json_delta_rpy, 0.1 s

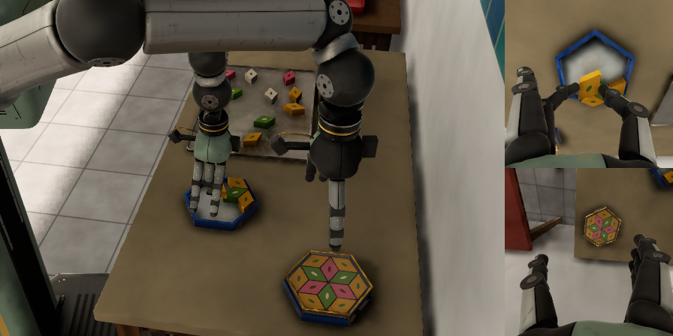R 631 -342 1093, 0 0 -100, 0 100 0, 126, tips 0 -75 145, 23 74 147, 0 74 147, -23 74 147. L 440 -50 877, 0 -2 -100, 28 96 -2, 27, tips 0 23 145, 23 -87 141, 0 -22 146, -23 -93 138. Base. Camera 489 -1002 1741, 2 76 -65, 100 -3 0

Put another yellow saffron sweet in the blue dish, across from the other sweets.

{"left": {"position": {"x": -7.3, "y": -9.0, "z": -1.5}, "rotation": {"roll": 0.2, "pitch": -0.2, "yaw": 1.3}, "grip": 0.10}}
